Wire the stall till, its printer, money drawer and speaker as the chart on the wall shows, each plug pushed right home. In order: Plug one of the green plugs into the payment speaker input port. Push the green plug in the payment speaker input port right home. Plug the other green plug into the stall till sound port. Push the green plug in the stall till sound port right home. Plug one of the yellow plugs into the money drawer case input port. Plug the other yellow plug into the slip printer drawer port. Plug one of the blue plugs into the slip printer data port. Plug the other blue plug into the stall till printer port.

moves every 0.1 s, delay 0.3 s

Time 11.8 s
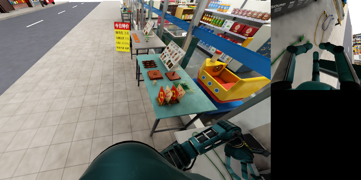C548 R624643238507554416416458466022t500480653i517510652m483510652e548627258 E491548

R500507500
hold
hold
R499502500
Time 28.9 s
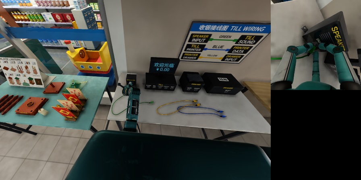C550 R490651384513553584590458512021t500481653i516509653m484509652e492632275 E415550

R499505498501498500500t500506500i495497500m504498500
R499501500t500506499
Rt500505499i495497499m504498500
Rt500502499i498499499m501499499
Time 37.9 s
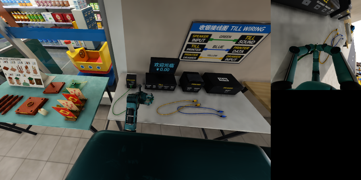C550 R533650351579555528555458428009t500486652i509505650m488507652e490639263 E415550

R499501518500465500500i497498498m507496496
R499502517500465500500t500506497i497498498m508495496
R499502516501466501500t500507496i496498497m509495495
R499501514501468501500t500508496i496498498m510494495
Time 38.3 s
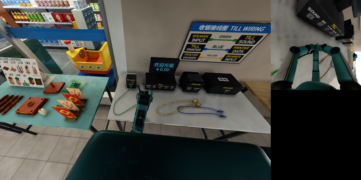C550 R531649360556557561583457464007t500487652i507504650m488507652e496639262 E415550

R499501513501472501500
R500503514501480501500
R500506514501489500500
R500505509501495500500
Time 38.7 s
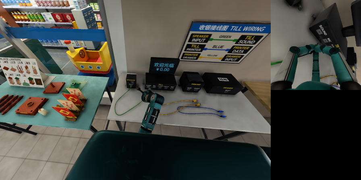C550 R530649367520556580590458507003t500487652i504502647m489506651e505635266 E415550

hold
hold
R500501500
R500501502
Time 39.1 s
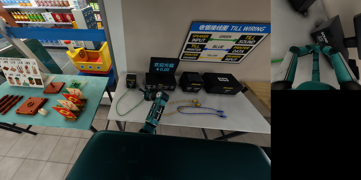C550 R530650372507555583588458521003t500487652i503502648m489506652e511630271 E415550

R500501509499501500500
R499501515
R500501514499500500500
R501501509
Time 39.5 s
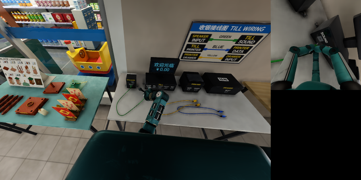C550 R530650372507555583588458520003t500487652i503502648m489506652e511630272 E415550

R500501505
R500501503
R500501503
R500500503
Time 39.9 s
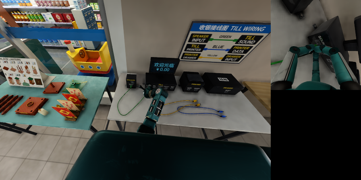C550 R530650378507556583589458521003t500487652i503502648m489506652e512627276 E415550

hold
hold
R500501501
hold
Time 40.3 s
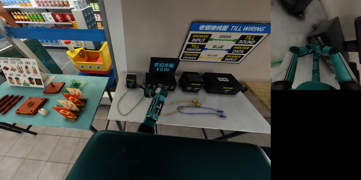C550 R530650379507556583589458521003t500487652i503502648m489506652e512626277 E415550

Rt500508496i498499498m511493493
R500502502t500509496i497498498m512493493
R501502503t500510496m513493493
R501502504i497498498
R501501504
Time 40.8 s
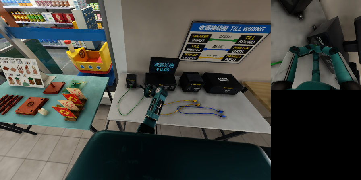C550 R530650379507556583589458521002t500487652i503502647m489506651e512626277 E415550

R500501504
R500502503t500507497i498499499m510495495
R500502503t500502499i499500500m503498499
Rt500499500i501500500m499500500
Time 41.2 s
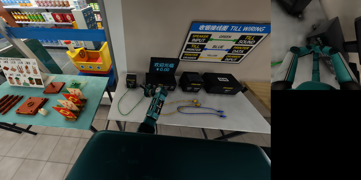C550 R530651380507556583589458521002t500488652i502501647m489506651e513625278 E415550

Rt500499500i501501500m499501500
Rt500498500i502501500m498501500
Rt500498500i503502500m498501500
Rt500497500m497502500
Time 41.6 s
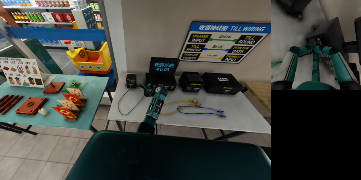C550 R530651381507556583589458521004t500486652i503502647m489507652e512625279 E415550

Rt500497500
Rt500499500
Rt500499500i505503503
Ri507504504
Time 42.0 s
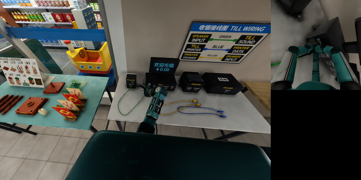C550 R530651381507556583589458521009t500484652i506503647m486508652e512625279 E415550

Ri507504504m500500501
Ri505503503
hold
R500503498503500500500i502501501
R500506497506500500500
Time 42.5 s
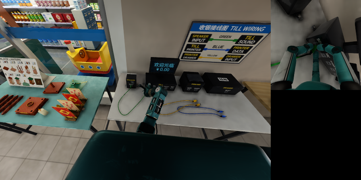C550 R530651381507556583589458521016t500482652i512507651m485509652e512625279 E415550

R500508497506501500500
R499507498504501499500t500502500i498499500m503498500
R499504499502500499500t500505500i496498500m505497500
R500500500
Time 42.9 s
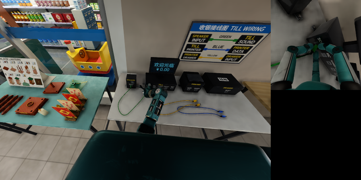C550 R530652380507552585589458519018t500482652i515509652m485509653e512626276 E415550

Rt500505500i496498500m503498500
R500501500t500504497i493496496m507496495
R500501501t500511493i485491490m516491489
Rt500515491i480489486m521488485
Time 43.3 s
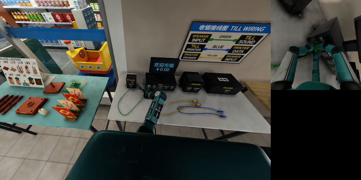C550 R530653380508549587588456517012t500486653i513507653m488507653e511628274 E415550

Rt500516491i479488485m521488485
R500502501t500518489i476486482m524486482
R501504504t500519489m525486482
R501505506i475486482
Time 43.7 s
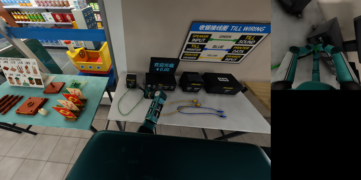C550 R530653380508549587588456516008t500487651i511506652m490506651e511628275 E415550

R501506508
R501507511
R501507512
R501508513m525485481
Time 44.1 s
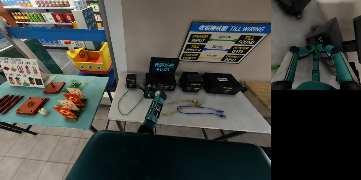C550 R530653381508548587588456516007t500488651i511506651m490506651e512628276 E415550

hold
hold
R500504505
R499502501t500514492i481489488m520489487
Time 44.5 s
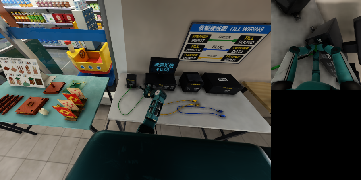C550 R530653383508548587588456516007t500488651i510506651m490506651e512626278 E415550

R499501500t500505497i493496496m507496496
R499501499t500499500i500500499m499500500
Rt500499500i501500500
R500500498t500498500i501501500m499501500
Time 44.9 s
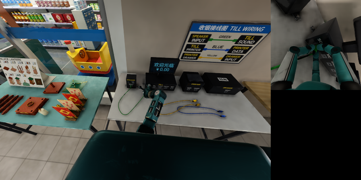C550 R530653382508548587588456516007t500488651i511506651m490506651e511627276 E415550

R499497493t500498500i501501500m499501500
R499493486t500498499i502501499m498501499
R499490481t500498500
R498491478i502501500m497502499
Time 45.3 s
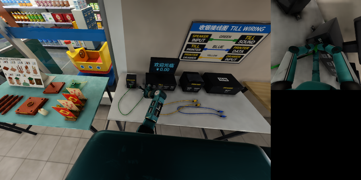C550 R530653381508549587588456517012t500485651i512507652m488507652e511627276 E415550

R498494482t500498501i502501501m497502501
R499497488t500498501i502501501
R500499495t500498501i502501501
R500500499i502501501
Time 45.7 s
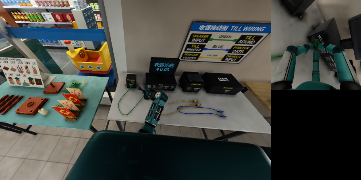C550 R529649374508549587588456517016t500483651i514508651m486508651e510631271 E415550

hold
hold
R495491494499496494500m499500500
R490483489498491487500
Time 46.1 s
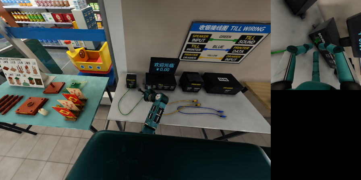C550 R529648370508549587588456517021t500481652i516509652m484510652e509633268 E415550

R485490493496487480500
R483502501494484475500
R481507505493482473500
R482509505493482473500
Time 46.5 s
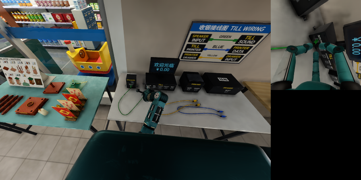C550 R526643368507550586580445525022t500481652i517510652m483510652e509633269 E415550

R483510504493482473500
R483509504493482473500
R483508504493482473500
R483508504492483473500
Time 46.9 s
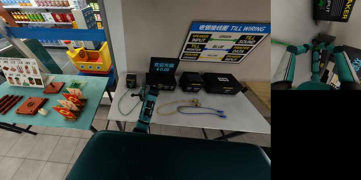C550 R518646369505556583542424549022t500481652i517510652m483510652e504631274 E415550

R483507503491483473500
R483505502491482473500
R482504500490482474500
R482503499489483474500
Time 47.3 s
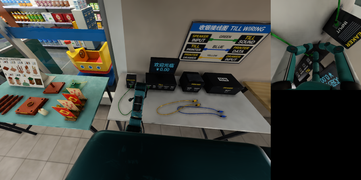C550 R511649371508563578494423563022t500481652i517510652m483510652e497629278 E415550

R482500498488483474500
R480498496487484474500
R479497494486484475500
R479496493485484475500
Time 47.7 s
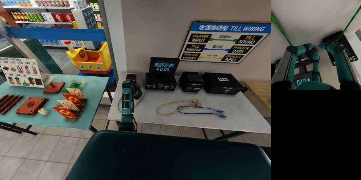C550 R503651371513570570449444566022t500481652i517510652m483510652e488628281 E415550

R478495493485485475500
R477494492485485475500
R477493491485485475500
R476493491484485475500
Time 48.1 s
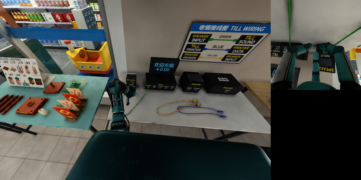C550 R494649368526577558419484557022t500481652i517510652m483510652e478625283 E415550

R476494491484485475500
R476494491485485475500
R476494491485485475500
R476494491484485475500
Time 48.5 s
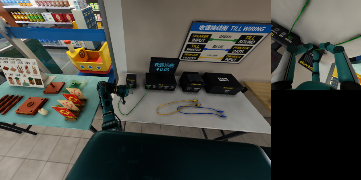C550 R484645364543577547411528535022t500481652i517510652m483510652e467623283 E415550

R476495491484485476500
R476496492485485476500
R478496493487487478500
R481497494489489481500
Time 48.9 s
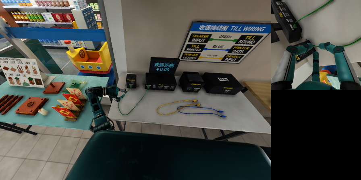C550 R474642360561568541424565504022t500481652i517510652m483510652e459623280 E415550

R487498495492492487500
R492499497495495492500
hold
R499501500500500499500
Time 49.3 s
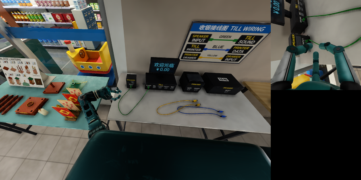C550 R466640357572555541449583477022t500481652i517510652m483510652e453624275 E415550

hold
hold
hold
B496500500
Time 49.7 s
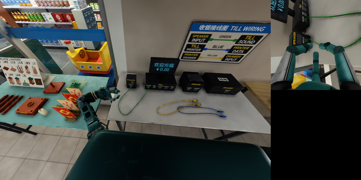C550 R464639356574553542454585474022t500481652i517510652m483510652e452624274 E415550

B490500500
B482500500
B475500500
B468500500
B462500500
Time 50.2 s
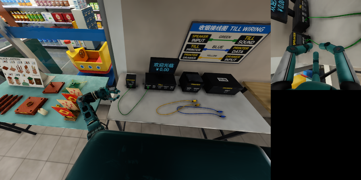C550 R465639356574552542454585474022t500481652i517510652m483510652e453624274 E415550

B456500500
B450500500
B445500500
B440500500
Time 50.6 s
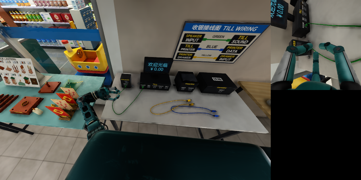C550 R464639356574553542454585474022t500481652i517510652m483510652e453624274 E415550

B437500501
B433500501
B431500500
B429500500
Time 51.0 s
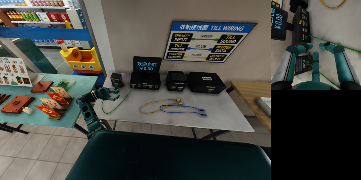C550 R464639356574553542454585474022t500481652i517510652m483510652e453624274 E415550

B429500500
B428500501
B430500501
B430500501
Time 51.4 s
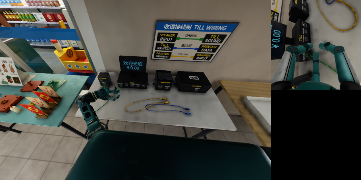C550 R464639356574553542454585474022t500481652i517510652m483510652e452624274 E415550

B433500500
B435500500
B439500500
B443500500
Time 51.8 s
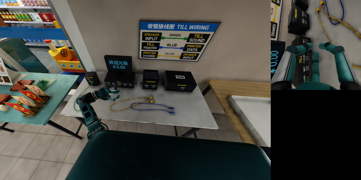C550 R464639356574553542454585474022t500481652i517510652m483510652e452624274 E415550

B448500500
B453500500
B459500500
B466500501
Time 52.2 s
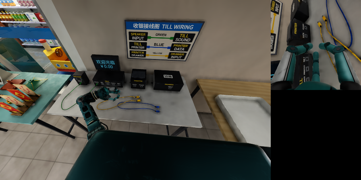C550 R464639356574553542454585474022t500481652i517510652m483510652e452624274 E415550

B473500501
B479500500
B487500500
B494500500
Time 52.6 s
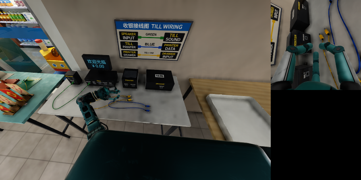C550 R464639356574553542454585474022t500481652i517510652m483510652e452624274 E415550

hold
hold
hold
hold
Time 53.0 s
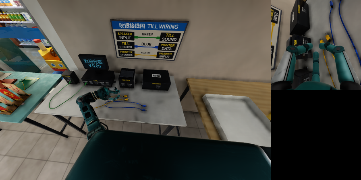C550 R464639356574553542454585474022t500481652i517510652m483510652e452624274 E415550

hold
R509512500500503500500
R518523499500506500500
R523528499500507500500
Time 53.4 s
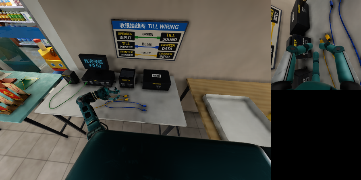C550 R464639356574553542454585474022t500481652i517510652m483510652e452624274 E415550

R523528499500507500500
R520525499500506501500
R515520500500504501500
R509516501500502500500
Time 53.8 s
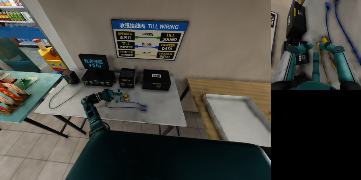C550 R471647356577553536453585478022t500481652i517510652m483510652e454624276 E415550

R505514501t500502500i499499500m502499500
R502510500t500503499i496498499m504498499
R501506500t500502500i499499500m501499500
R500503500t500502499i497498499m503498499
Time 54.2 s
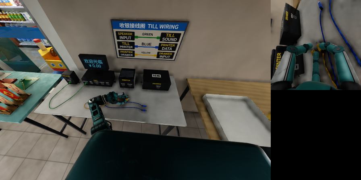C550 R478656356579553531451585481022t500481652i517510652m483510652e456621280 E415550

R500503500t500508497i490494495m510494495
Rt500501500i499499500m501499500
R499503501t500504499i493496497m507496497
Rt500509495i485491491m516491491
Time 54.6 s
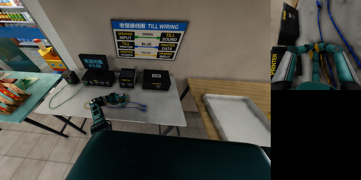C550 R478658356579553531451585481017t500483652i514508652m485509652e455620281 E415550

R500504501t500518490i476486483m525486483
Ri475486482m525485482
R500502501
R500500500t500505497
